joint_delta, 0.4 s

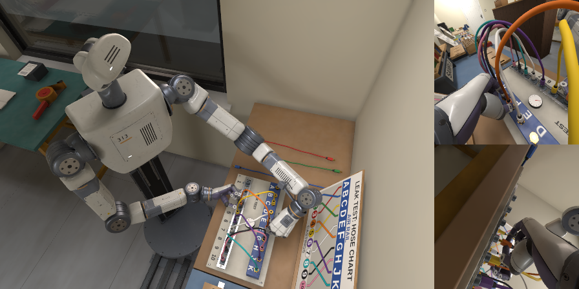R joints 15 3 -78 81 -84 -29 20, 418 216 51, 98 17 -13, -16 98 8, 1, tips 18 35 105, 19 57 107, 6 46 61, -10 44 54, -23 42 50. L joints 44 25 -26 52 81 -96 -63, 563 216 82, -36 -16 -92, -24 97 -7, 2, tips 15 -35 124, 16 -58 125, 7 -45 62, -10 -43 56, -22 -42 51. Torso joints 848. Base. Camera 800 -120 1203, -49 32 -81, 63 77 -8

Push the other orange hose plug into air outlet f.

R510500479471425477598499t503518490i504482487m500500501r500500501l501500501 L501499500497500500499499t503482494i503519492m500500500r500500500l500500500 B500500500
